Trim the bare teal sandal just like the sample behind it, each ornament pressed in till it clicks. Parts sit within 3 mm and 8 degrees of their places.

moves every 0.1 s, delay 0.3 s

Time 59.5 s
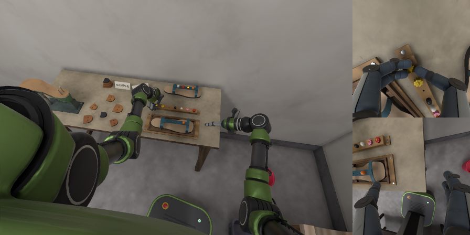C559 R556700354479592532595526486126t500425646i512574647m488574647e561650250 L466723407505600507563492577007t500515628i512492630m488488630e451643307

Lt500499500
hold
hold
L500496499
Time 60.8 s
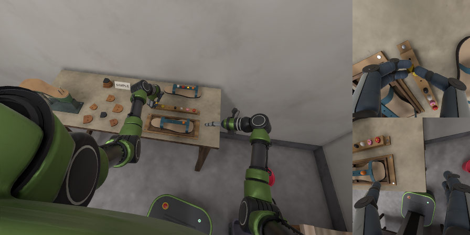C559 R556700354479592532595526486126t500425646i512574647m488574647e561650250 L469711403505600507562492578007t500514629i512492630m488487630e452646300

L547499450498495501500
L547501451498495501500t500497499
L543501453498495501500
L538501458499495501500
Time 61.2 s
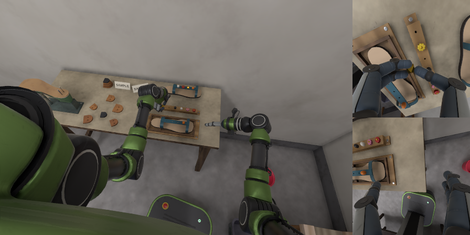C559 R556700354479592532595526486126t500425646i512574647m488574647e561650250 L481709391504600505558493581007t500514629i512493630m488488630e455651286

L530500467499495500500
L523500476499496500500
L513500485
hold
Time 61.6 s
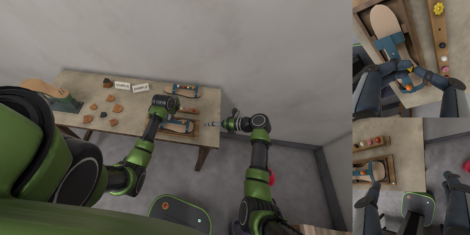C559 R556700354479592532595526486126t500425646i512574647m488574647e561650250 L496709375502600504553496585006t500514629i512493630m488488630e455653277

hold
L500499499
hold
hold
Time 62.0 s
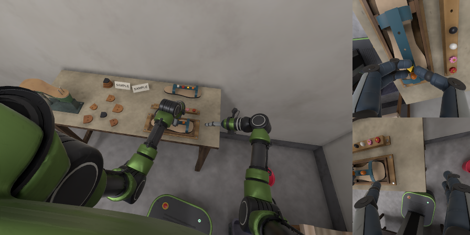C559 R556700354479592532595526486126t500425646i512574647m488574647e561650250 L500709371502600503551496586006t500514629i512493630m488488630e455653275

L500502499
L500504499
L500506499
L500506499
L500507499
L500506499
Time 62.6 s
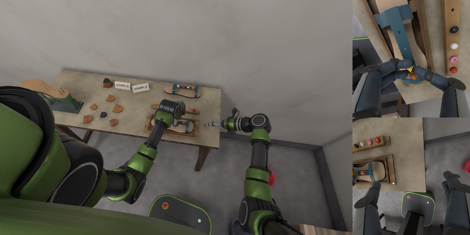C559 R556700354479592532595526486126t500425646i512574647m488574647e561650250 L500710371502600503551496586006t500514629i512493630m488488630e455653275

L499506499
L499504499
hold
Lt500498499m500504498
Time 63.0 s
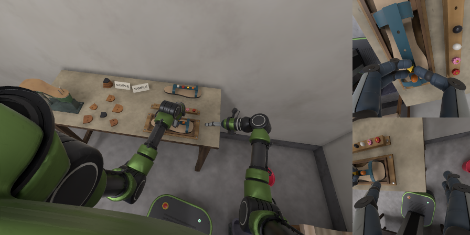C559 R556700354479592532595526486126t500425646i512574647m488574647e561650250 L500712371502600503551496586006t500514629i512493630m488488630e455653275

hold
hold
hold
hold
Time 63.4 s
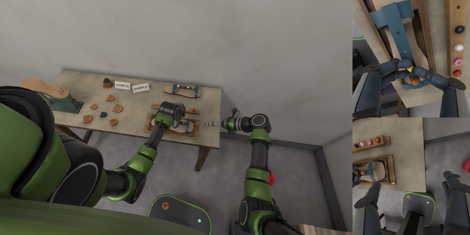C559 R556700354479592532595526486126t500425646i512574647m488574647e561650250 L500713371502600503551496586006t500514629i512493630m488488630e455653275

hold
L499500499
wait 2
Lt500499500i500501500m500502499
Lt500499500i500499500m500499500
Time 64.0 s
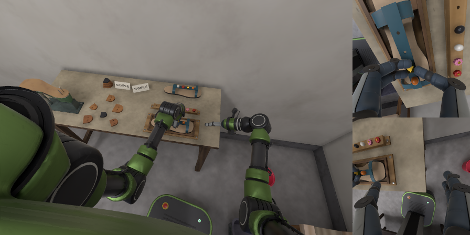C559 R556700354479592532595526486126t500425646i512574647m488574647e561650250 L500713371502600503551496586006t500514629i512493630m488488630e455653275

Lt500502500i500498500m500498500
Lt500503500i500497500m500497500
Lt500504500i500496500m500496500
Lt500506500i500490500m500495500
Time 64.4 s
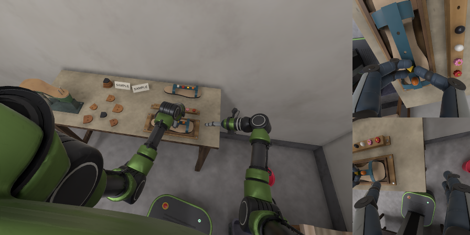C559 R556700354479592532595526486126t500425646i512574647m488574647e561650250 L499713371502600503551496586008t500514629i512492630m488487631e455653275

Lt500504500
hold
hold
Lm500499500
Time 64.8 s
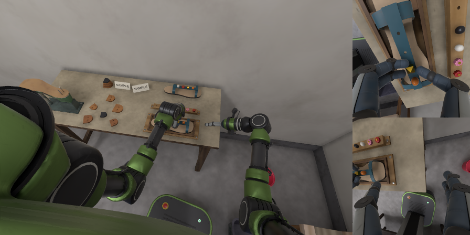C559 R556700354479592532595526486126t500425646i512574647m488574647e561650250 L499713371502600503551496586021t500520629i512483630m488482631e455653275

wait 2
L500494499
L500490499
L500487501
L500488504
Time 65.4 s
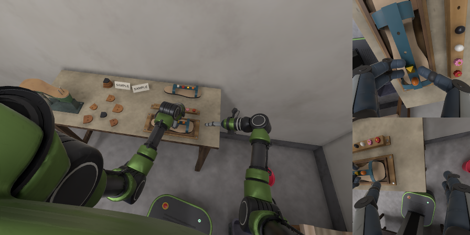C559 R556700354479592532595526486126t500425646i512574647m488574647e561650250 L499713371502600503551496586023t500521629i512481630m488480631e455653275

L500491510
L499494514
L499498513
L499500509
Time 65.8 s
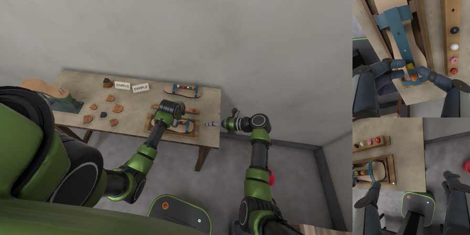C559 R556700354479592532595526486126t500425646i512574647m488574647e561650250 L500710372502600503551496586023t500521629i512481630m488480631e456653276

L500503503
L500505501
L500508499
L500510499
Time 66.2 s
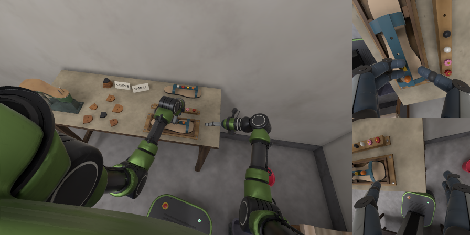C559 R556700354479592532595526486126t500425646i512574647m488574647e561650250 L499710376502600503551496586023t500521629i512481630m488480631e457652279

L500511499
L500512499
Lm500498504
Lm500498506
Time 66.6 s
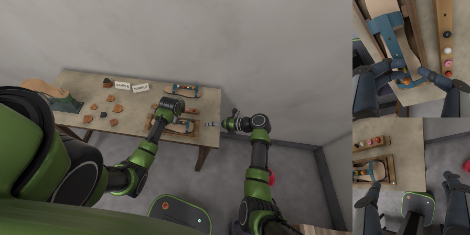C559 R556700354479592532595526486126t500425646i512574647m488574647e561650251 L499711377502600503551496586022t500521629i512481630m488482627e457652280

hold
Lm500498507
R500500500 Lm500498508
Lm500498509
L501503500m500497510
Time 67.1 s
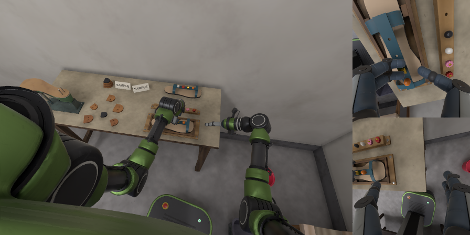C559 R556700355479592532595526486126t500425646i512574647m488574647e561650252 L500712377502600503551497586022t500521629i512481630m488481626e457652281

L504494502m500497510
L513489509m500497509
L528490520501502500500m500497507
L541495531502504499500m500500503
L548502537503506499500m500502496
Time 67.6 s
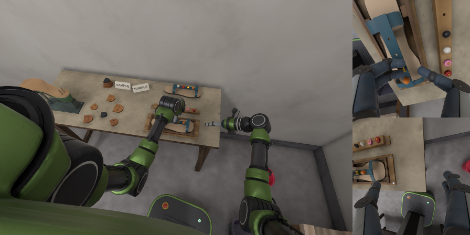C559 R556700354479592532595526486126t500425646i512574647m488574647e561650251 L501709378502600502551497586024t500521629i512481630m488478634e458652282

L547511537503507499500m500503494
L542520533503507498500m500502495
L534523527503507498500
L525521520503506498500m500500499
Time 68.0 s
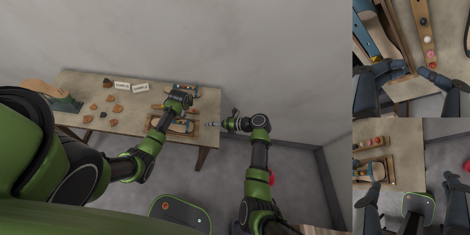C559 R556700354479592532595526486126t500425646i512574647m488574647e561650250 L516711390503600504557495582023t500521629i512481630m488480632e465647294

L516515513502505499500
hold
L503503501
L501500499
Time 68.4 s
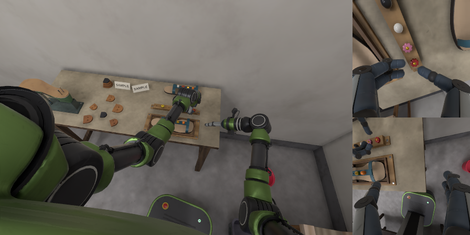C559 R556700354479592532595526486126t500425646i512574647m488574647e561650250 L524717396505600506562492578023t500521629i512481630m488480631e472641304

hold
hold
L500504499
L500508499500500499500
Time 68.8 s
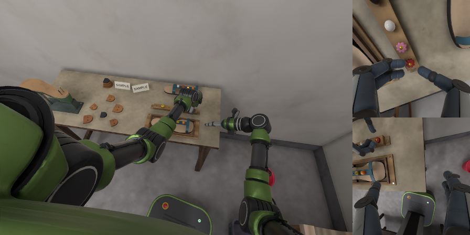C559 R556700354479592532595526486126t500425646i512574647m488574647e561650250 L525718397505600507563492577023t500521629i512481630m488480631e473640306

L499511499
L499511500
L499509499
L500507499
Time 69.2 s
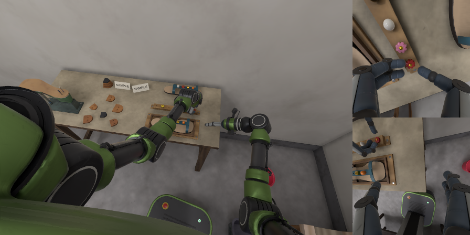C559 R556700354479592532595526486126t500425646i512574647m488574647e561650250 L525720397505600506563492577023t500521629i512481630m488480631e473640306

hold
hold
hold
Lt500496500i500503501m500504500
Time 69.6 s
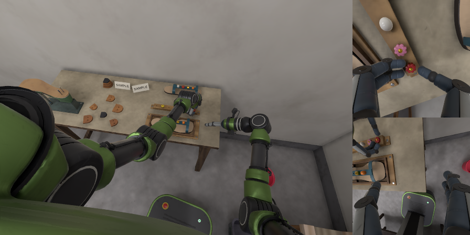C559 R556700354479592532595526486126t500425646i512574647m488574647e561650250 L525723397506600506563491577023t500521629i512481630m488481630e473639307

Lt500495500i500504501m500505500
Lm500502500
Lt500495500i500505500m500498500
Lt500499500i500500501m500501500
Lt500498499i500502499m500503499
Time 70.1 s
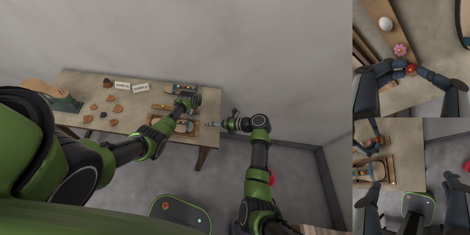C559 R556700354479592532595526486126t500425646i512574647m488574647e561650250 L525723397506600506563491577015t500517629i512484630m488484630e473639308

Lt500498498
hold
Lt500497498i500503499m500503499
Lt500497499
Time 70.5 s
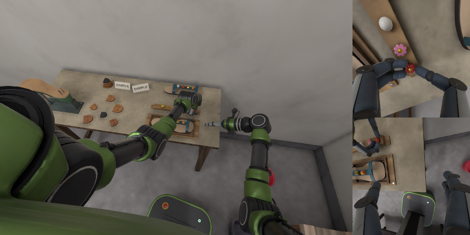C559 R556700354479592532595526486126t500425646i512574647m488574647e561650250 L525723397506600506563491577014t500516629i512485630m488485630e473639308

hold
hold
L500497499
L500493499
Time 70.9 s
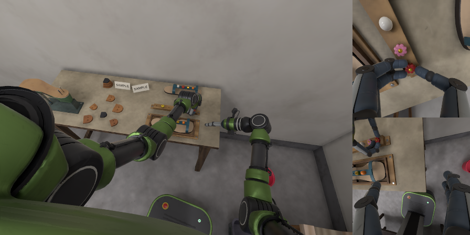C559 R556700354479592532595526486126t500425646i512574647m488574647e561650250 L525723397506600506563491577013t500515629i512485630m488485630e473639308

L499485499t500498499m500502499
L498477498
L492466494
L484461487500499501500
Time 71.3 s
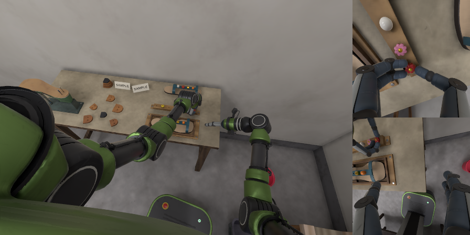C559 R556700354479592532595526486126t500425646i512574647m488574647e561650250 L525721397506600506563491577013t500515629i512485631m488485630e473640306

L469467477499499501500
L456479467498498501500
L446492460498498501500
L443498457498498502500t500497499
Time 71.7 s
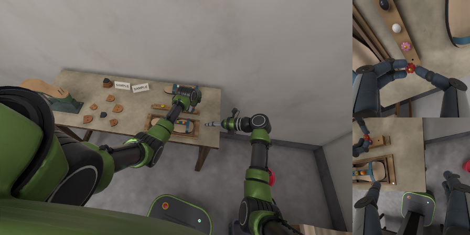C559 R556700354479592532595527486126t500425646i512574647m488574647e561650250 L519710393505600506562492578013t500515629i512485631m488485630e468644299

L445501459498498502500
L451501462498498502500
L461501470498498501500
L471500477498498501500
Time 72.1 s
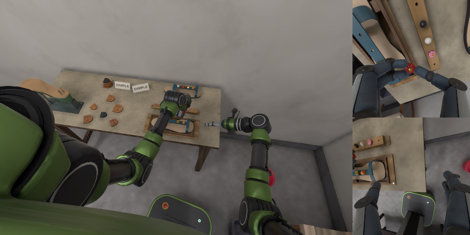C559 R556700354479592532595527486126t500425646i512574647m488574647e561650250 L501709380504600505560494579013t500515629i512485631m488485630e459651284

L483500487
L492500493
hold
hold
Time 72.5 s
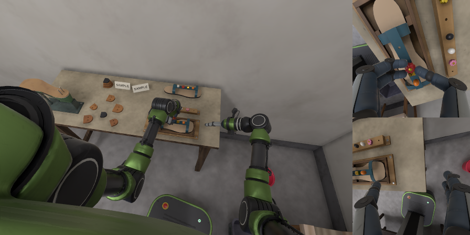C559 R556700354479592532595526486126t500425646i512574647m488574647e561650250 L492709373503600503559496581013t500515629i512485631m488485630e454653274

hold
L500502499
L500505499
L500506499
L500506500
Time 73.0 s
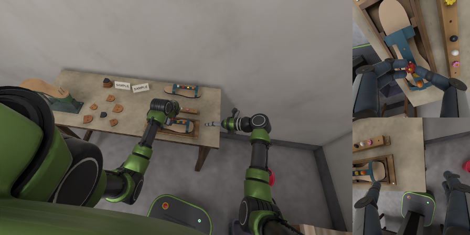C559 R556700354479592532595526486126t500425646i512574647m488574647e561650250 L492709372503600503559496581013t500515629i512485631m488485630e454653274

L500506499
L500507499
L500506499
L500505499
